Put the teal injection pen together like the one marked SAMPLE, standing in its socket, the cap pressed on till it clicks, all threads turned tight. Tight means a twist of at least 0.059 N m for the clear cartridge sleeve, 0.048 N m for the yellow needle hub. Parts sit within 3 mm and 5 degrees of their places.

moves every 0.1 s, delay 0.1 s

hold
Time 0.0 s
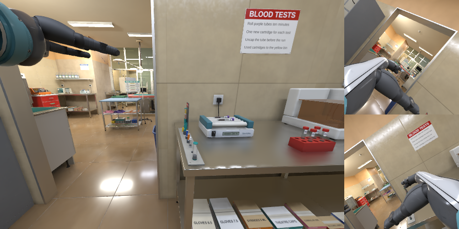C515 R561486281412519544540481589096t515488623i524605624m506606625e614549216 L456481321553503584583516447096t515512623i521394624m504394625e384503258 E532515

hold
Ri501500500
Ri502500500m501500500
Rm502500500
Rm502500500
hold
Ri501500500
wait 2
R500498499 L500498499
R499492498e499491496 L499492498e499492496
R498484498e498483492 L498485497e498483494
R498478497501500499500e496477490 L498479497501500499500e498475493
R499475498e495475492 L499475498e499472492
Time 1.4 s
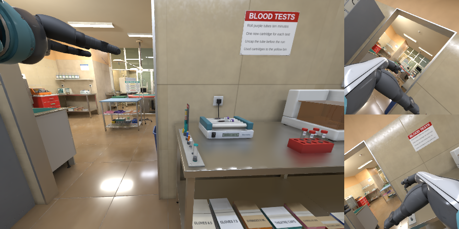C515 R562486282412520544540480589096t515488623i524605624m506606625e615548216 L457481323553502584583516447096t515512623i521394624m504394625e385502258 E532515

R500472500e494472494 L500472500e500471492
R500475500e494474494 L499475500e500472493
R500478500e495477493 L500478500e500473494
R500479500e495479493 L500479500e500474495
R500479500e495478494 L500479500e500474495
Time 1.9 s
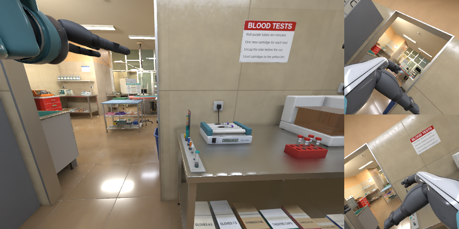C515 R565484287412520544540480589096t515488623i524605624m506606625e615547218 L460479328553502584583516447096t515512623i521394624m504394625e388499260 E532515

R500480500e495479494 L500479500e500474496
R500480501e495479494 L500480500e500474496
R501479501e495478494 L501480501e501473496
R501479501e495478494 L501480501e501473496
R501480501e495479495 L501480501e501474497
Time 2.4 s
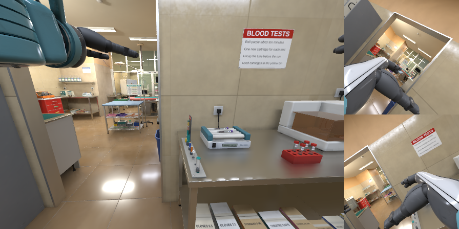C515 R568485292412520544540480589096t515488623i524605624m506606625e616547220 L464480333553502585583516447096t515512623i521394624m504394625e392497262 E532515

R501482502e496480495 L501481502e501475497
R501484502499500501500e496482495 L501483502499500501500e501475498
R501489502e497485493 L501488502e500476499
R501495502 L501494502
hold
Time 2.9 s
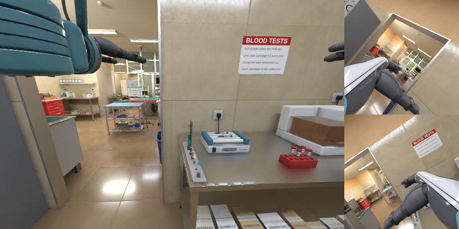C514 R571488297412519544540480590096t515488623i524605624m506606625e616549221 L467483337553503585583516447096t515512623i521394624m504394625e395495265 E532515

hold
hold
hold
hold
hold
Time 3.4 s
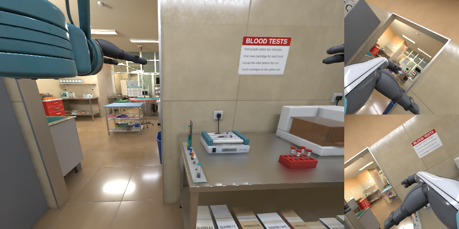C515 R571488297412519544540481590096t515488623i524605624m506606625e616548221 L467483337553503584583517447096t515512623i521394624m504394625e394495265 E532515

R497498499500499502500
R492496496499497506500e501499497
R485493494498493511500e501498497
R480490491496490516500e501498497
R476488488494487521500e502498495
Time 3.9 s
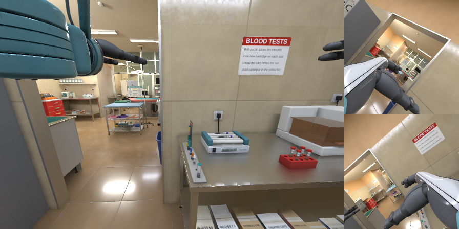C515 R565485294407507535534489593096t515488623i524605624m506606625e616548220 L467483337553503584583517447096t515512623i521394624m504394625e394495265 E532515

R473485484491485526500e502498495
R472483482487482532500e502499495
R475482482483479537500e502498494
R480482483478477541500e503497491
R486483486472475544500e503498491
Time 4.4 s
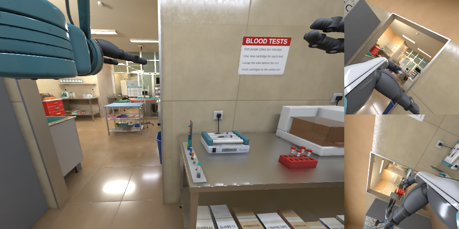C515 R552474285411454508496525597096t515488623i524605624m506606625e618547216 L467483337553503584583516447096t515512623i521394624m504394625e394495265 E532515

R492485492467474548500e502498493
R500490501462473551500e503499491
R508499510457473553500e503499490
R515509520453474555500
R519522527451476557500
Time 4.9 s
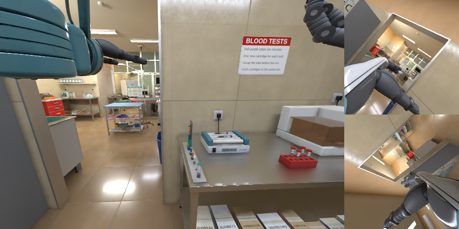C515 R556470288477409533422538549096t515488623i524605624m506606625e619546211 L467483337553503584583516447096t515512623i521394624m504394625e394495265 E532515

R521537533449480559500
R522553535448484559500
R520566532449488559500e503499488
R518577525450493558500e502499489
R515584515452499556500e502498488
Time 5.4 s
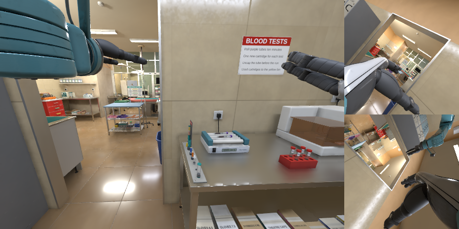C515 R569502306530481593410462521096t515488623i524605624m506606625e620546205 L467483337553503584583516447096t515512623i521394624m504394625e394495265 E532515

R512587505454504552500e502497488
R508586495457508547500e502498489
R506581486460512542500e501497491
R504573479464514536500e501497491
R502563475469515530500e500497493
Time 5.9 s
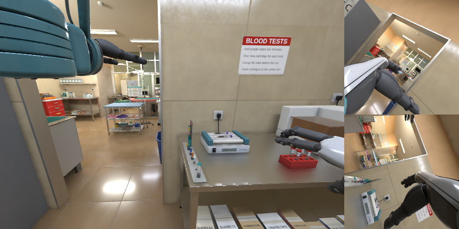C515 R573548302521570568466440572096t515488623i524605624m506606625e621545200 L467483337553503584583516447096t515512623i521394624m504394625e394495265 E532515

R500553475473514524500e500500496
R500542476478513518500e500498496
R500531480483510513500
R500520486488507508500
R500511492493504504500
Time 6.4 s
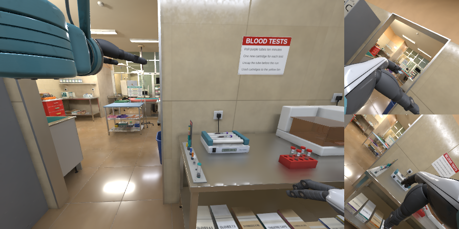C515 R572570289506593536499464593096t515488623i524605624m506606625e621545197 L467483337553503584583516447096t515512623i521394624m504394625e394495265 E532515

hold
hold
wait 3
B502498503
B505494509
B511488518
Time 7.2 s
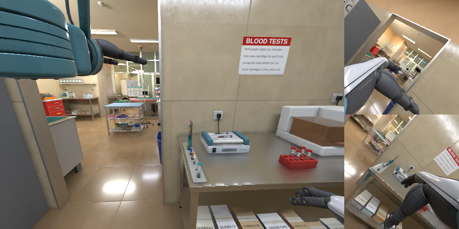C515 R572571288505594534501466594096t515488623i524605624m506606625e622545198 L467483337553503584583516447096t515512623i521394624m504394625e395495265 E532515

B516482527
B521477535
B526472543
B531468550
B535464556
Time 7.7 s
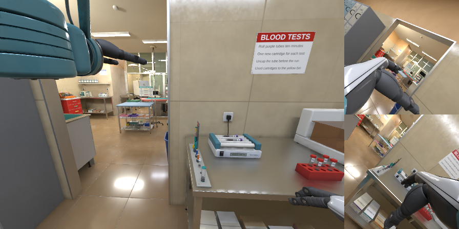C515 R572571288505594534501466594096t515488623i524605624m506606625e624545201 L467483337554503584583516447096t515512623i521394624m504394625e396495264 E532515

B538460562
B542457568
B545455572
B547453575
B549451578
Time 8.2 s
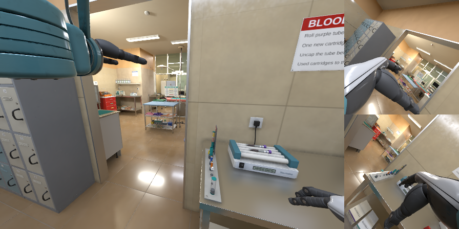C515 R572571288505594534501466594096t515488623i524605624m506606625e625545202 L467483337554503584583517447096t515512623i521394624m504394625e396495263 E532515

B550450580
B550450580
B550450579
B549451579
B548452577
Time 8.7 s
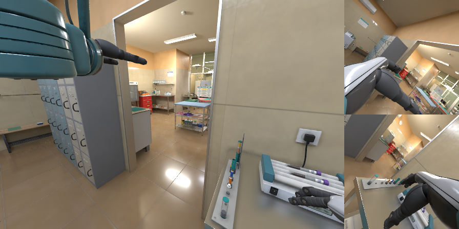C515 R572571288505594534501466594096t515488623i524605624m506606625e625545203 L467483337554503584583517447096t515512623i521394624m504394625e396495263 E532515

B546454574
B543456569
B540459565
B537462559
B533466553
